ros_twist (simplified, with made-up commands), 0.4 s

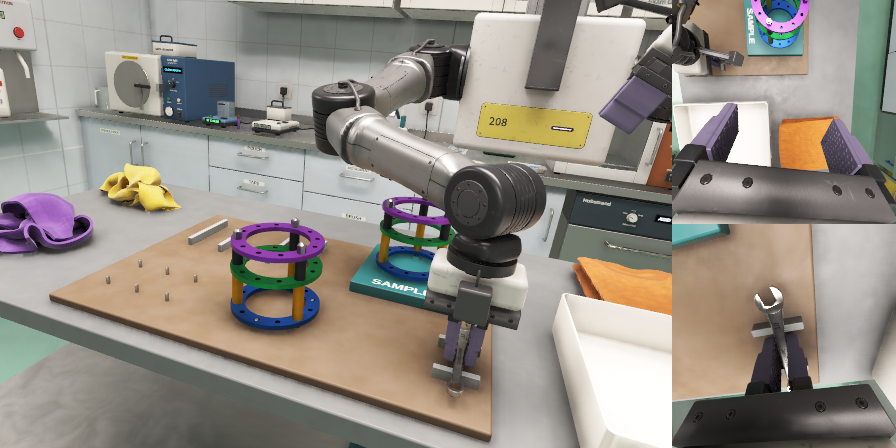R 621 -66 37, 0 0 -100, 1 100 0, 11. L 435 64 295, -7 -45 -89, -98 19 -1, 94. Camera 1055 -87 317, -89 -29 -34, -34 94 8

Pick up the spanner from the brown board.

right_twist: {linear: {x: -0.001, y: -0.005, z: 0.057}, angular: {x: 0.00, y: 0.00, z: -0.11}}
right_gripper: {position: 0.000}
left_twist: {linear: {x: 0.000, y: 0.000, z: 0.000}, angular: {x: 0.00, y: 0.00, z: 0.00}}
left_gripper: {position: 0.094}
